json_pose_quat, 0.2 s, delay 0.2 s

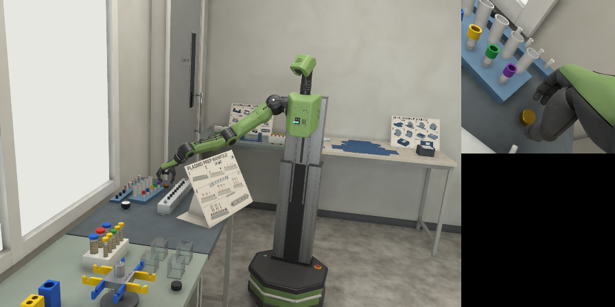R 495 -665 43, -7 -8 -99, 29 -96 6, 45, tips 15 17 124, 23 77 125, 6 77 125, -10 40 66. Base. Camera 2477 378 803, -92 -31 -25, -33 94 6
{"arm": {"position": [0.495, -0.665, 0.043], "rotation": [0.037, 0.988, 0.144, -0.040], "gripper": 0.045, "thumb": [0.015, 0.017, 0.124], "index": [0.023, 0.077, 0.125], "middle": [0.006, 0.077, 0.125], "ring": [-0.010, 0.040, 0.066]}, "base": [0.000, 0.000, 0.000]}

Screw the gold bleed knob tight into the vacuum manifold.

{"arm": {"position": [0.493, -0.664, 0.017], "rotation": [0.037, 0.983, 0.174, -0.040], "gripper": 0.023, "thumb": [0.015, 0.027, 0.124], "index": [0.024, 0.064, 0.125], "middle": [0.006, 0.066, 0.125], "ring": [-0.010, 0.040, 0.067]}}
